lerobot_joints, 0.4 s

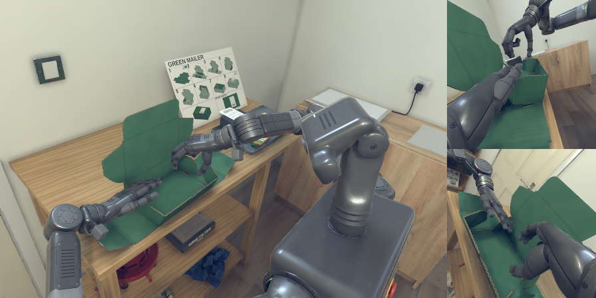R joints 104 43 -79 121 60 -61 47, 506 -38 978, 27 16 -95, 74 60 31, 57, tips 15 10 124, 24 82 125, 6 83 125, -10 40 66, -21 39 60. L joints 66 42 -48 81 128 -72 -49, 513 114 882, -24 -56 -79, -25 82 -51, 30, tips 56 -104 74, 26 -143 97, 5 -153 103, -17 -145 97, -41 -128 78. Torso joints 182. Base. Camera 10 451 1531, 50 -66 -56, -75 -65 9
{"right_j1.pos": 104.0, "right_j2.pos": 42.8, "right_j3.pos": -79.4, "right_j4.pos": 121.0, "right_j5.pos": 59.9, "right_j6.pos": -60.6, "right_j7.pos": 47.4, "right_grip.pos": 60, "right_thumb_x.pos": 15.1, "right_thumb_y.pos": 10.5, "right_thumb_z.pos": 124.4, "right_index_x.pos": 23.8, "right_index_y.pos": 82.4, "right_index_z.pos": 125.0, "right_middle_x.pos": 6.4, "right_middle_y.pos": 83.0, "right_middle_z.pos": 125.4, "right_ring_x.pos": -9.5, "right_ring_y.pos": 39.9, "right_ring_z.pos": 65.7, "right_little_x.pos": -20.8, "right_little_y.pos": 39.5, "right_little_z.pos": 59.6, "left_j1.pos": 65.8, "left_j2.pos": 42.0, "left_j3.pos": -48.3, "left_j4.pos": 81.3, "left_j5.pos": 127.9, "left_j6.pos": -71.7, "left_j7.pos": -48.6, "left_grip.pos": 31, "left_thumb_x.pos": 55.9, "left_thumb_y.pos": -103.5, "left_thumb_z.pos": 74.2, "left_index_x.pos": 26.4, "left_index_y.pos": -143.2, "left_index_z.pos": 96.7, "left_middle_x.pos": 4.6, "left_middle_y.pos": -153.0, "left_middle_z.pos": 102.6, "left_ring_x.pos": -17.4, "left_ring_y.pos": -144.9, "left_ring_z.pos": 97.2, "left_little_x.pos": -41.0, "left_little_y.pos": -128.0, "left_little_z.pos": 78.1, "t1.pos": 181.5, "forward.pos": 0.0, "left.pos": 0.0, "turn_left.pos": 0.0}

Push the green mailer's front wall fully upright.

{"right_j1.pos": 104.2, "right_j2.pos": 35.8, "right_j3.pos": -81.4, "right_j4.pos": 130.2, "right_j5.pos": 40.5, "right_j6.pos": -79.4, "right_j7.pos": 74.6, "right_grip.pos": 60, "right_thumb_x.pos": 15.2, "right_thumb_y.pos": 10.4, "right_thumb_z.pos": 124.3, "right_index_x.pos": 23.8, "right_index_y.pos": 82.5, "right_index_z.pos": 125.0, "right_middle_x.pos": 6.4, "right_middle_y.pos": 83.2, "right_middle_z.pos": 125.4, "right_ring_x.pos": -9.6, "right_ring_y.pos": 39.9, "right_ring_z.pos": 65.7, "right_little_x.pos": -21.4, "right_little_y.pos": 39.5, "right_little_z.pos": 58.9, "left_j1.pos": 65.8, "left_j2.pos": 41.6, "left_j3.pos": -49.1, "left_j4.pos": 80.3, "left_j5.pos": 127.8, "left_j6.pos": -72.5, "left_j7.pos": -47.7, "left_grip.pos": 31, "left_thumb_x.pos": 55.9, "left_thumb_y.pos": -103.5, "left_thumb_z.pos": 74.2, "left_index_x.pos": 26.4, "left_index_y.pos": -143.2, "left_index_z.pos": 96.6, "left_middle_x.pos": 4.7, "left_middle_y.pos": -153.1, "left_middle_z.pos": 102.4, "left_ring_x.pos": -17.3, "left_ring_y.pos": -144.4, "left_ring_z.pos": 97.1, "left_little_x.pos": -43.2, "left_little_y.pos": -126.0, "left_little_z.pos": 79.0, "t1.pos": 181.8, "forward.pos": 0.0, "left.pos": 0.0, "turn_left.pos": 0.0}
